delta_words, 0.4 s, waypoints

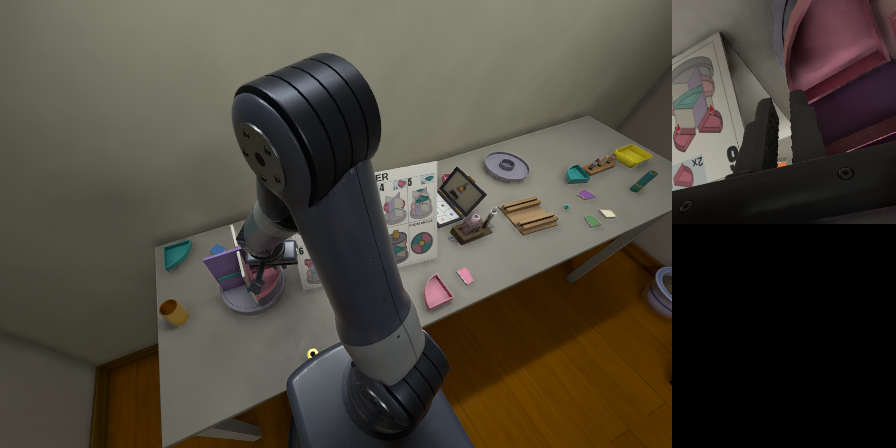R -146 646 378, -2 96 27, -100 0 -7, 12. Base. Camera 760, 0 78 62, 100 0 0

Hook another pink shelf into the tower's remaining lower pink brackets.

R right 32 up 46 near 8 tipnear 1 cw 6 tipleft 1 B500500500
